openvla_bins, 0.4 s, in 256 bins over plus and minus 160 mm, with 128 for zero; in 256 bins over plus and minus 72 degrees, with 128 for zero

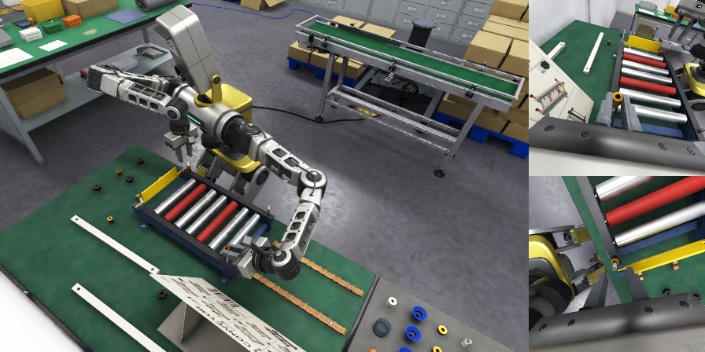R -298 -75 1227, -4 70 71, -66 52 -55, 34. L -103 218 953, -75 -2 66, 55 -57 61, 16. Base. Camera 997, 5 -70 -71

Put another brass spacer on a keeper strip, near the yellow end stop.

57 100 127 127 141 142 78 127 134 134 128 128 128 0 128 128 128
